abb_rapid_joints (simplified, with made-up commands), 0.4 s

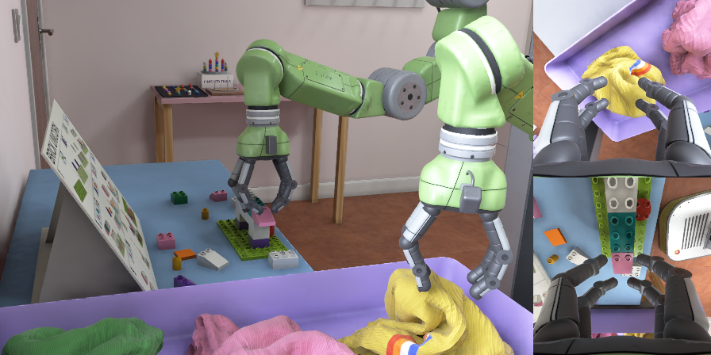R joints 4 -8 67 50 135 137 -41, 526 -200 95, 2 10 -99, -98 22 0, 40, tips 19 -28 147, 18 28 147, -18 15 143, -18 -15 143. L joints 6 -3 74 41 121 146 -110, 539 246 150, 0 0 -100, 71 -71 0, 42, tips 18 29 147, 18 -29 147, -18 -29 147, -18 29 147. Torso joints 641. Base. Camera 1063 673 460, -50 -81 -29, -85 52 3
T_ROB_R: MoveAbsJ [3.7,-8.4,67.1,49.7,134.6,136.8,-40.9], v10, fine, tool0;
T_ROB_R: g_MoveTo 39.9;
T_ROB_R: Set_thumb [18.7,-27.7,146.6];
T_ROB_R: Set_index [18.4,28.3,147.2];
T_ROB_R: Set_middle [-18.4,14.9,143.1];
T_ROB_R: Set_ring [-18.4,-14.6,142.8];
T_ROB_L: MoveAbsJ [6.0,-3.0,74.4,40.9,121.1,146.4,-109.9], v10, fine, tool0;
T_ROB_L: g_MoveTo 42.2;
T_ROB_L: Set_thumb [18.4,29.5,146.8];
T_ROB_L: Set_index [18.4,-28.8,146.7];
T_ROB_L: Set_middle [-18.4,-28.8,146.7];
T_ROB_L: Set_ring [-18.4,29.1,146.6];
Set_torso [641.2];
Set_base [0.0,0.0,0.0];

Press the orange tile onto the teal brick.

T_ROB_R: MoveAbsJ [7.7,-12.2,80.4,44.3,124.5,146.8,-53.0], v200, fine, tool0;
T_ROB_R: g_MoveTo 70.3;
T_ROB_R: Set_thumb [18.7,-42.3,146.6];
T_ROB_R: Set_index [18.4,43.4,146.2];
T_ROB_R: Set_middle [-18.4,42.1,146.2];
T_ROB_R: Set_ring [-18.4,-42.0,146.0];
T_ROB_L: g_MoveTo 42.1;
T_ROB_L: Set_thumb [18.4,29.9,146.8];
T_ROB_L: Set_index [18.4,-28.6,146.8];
T_ROB_L: Set_middle [-18.4,-28.6,146.8];
T_ROB_L: Set_ring [-18.4,28.6,146.8];
Set_base [0.1,0.1,0.0];
